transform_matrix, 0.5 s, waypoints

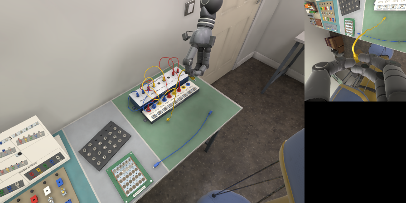R 453 -395 447, 10 61 -79, -55 -63 -55, 0, tips 0 -11 161, 15 16 163, -15 -1 157. Base. Camera 494 119 921, 15 -60 -79, -98 -20 -4
matrix: 0.830 -0.550 0.098 0.453 -0.487 -0.628 0.607 -0.395 -0.272 -0.551 -0.789 0.447; gripper: 0.000; thumb: 0.000 -0.011 0.161; index: 0.015 0.016 0.163; middle: -0.015 -0.001 0.157
base: 0.000 0.000 0.000

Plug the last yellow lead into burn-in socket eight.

matrix: 0.832 -0.548 0.092 0.453 -0.482 -0.630 0.608 -0.395 -0.275 -0.550 -0.788 0.487; thumb: 0.000 0.000 0.154; index: 0.015 -0.002 0.153; middle: -0.015 -0.002 0.156
